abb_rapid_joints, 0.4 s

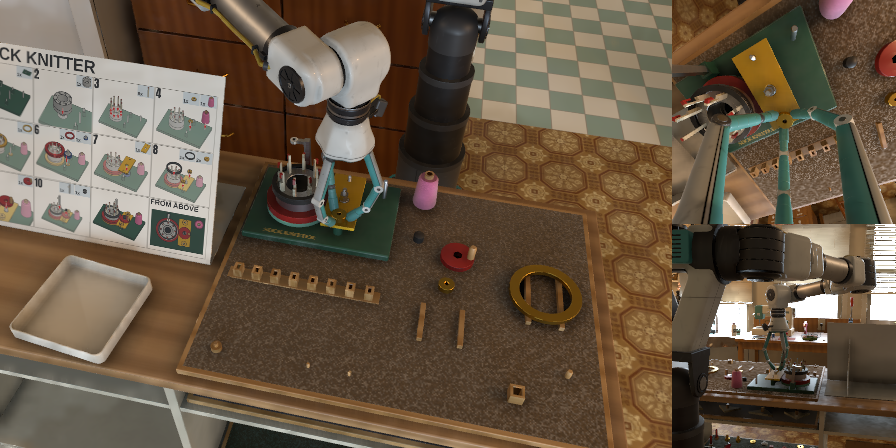R joints 87 39 -98 92 -95 82 -162, 525 -127 872, -1 -3 -100, 81 58 -3, 21, tips 0 -16 199, 16 8 199, -14 8 200. Torso joints 372. Base. Camera 1214 7 1583, -68 -13 -72, -23 97 4
MoveAbsJ [87.0,38.6,-97.5,92.0,-94.6,81.6,-161.6], vmax, fine, tool0;
g_MoveTo 20.7;
Set_thumb [0.0,-15.9,198.9];
Set_index [16.1,8.3,199.4];
Set_middle [-14.2,7.9,200.1];
Set_torso [372.1];
Set_base [0.0,0.0,0.0];

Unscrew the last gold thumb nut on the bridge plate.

MoveAbsJ [86.4,38.7,-96.1,92.2,-95.0,82.5,-124.4], vmax, fine, tool0;
g_MoveTo 26.8;
Set_thumb [0.0,-19.3,198.9];
Set_index [18.6,9.9,199.4];
Set_middle [-16.6,9.5,199.8];
Set_base [0.0,0.1,0.0];
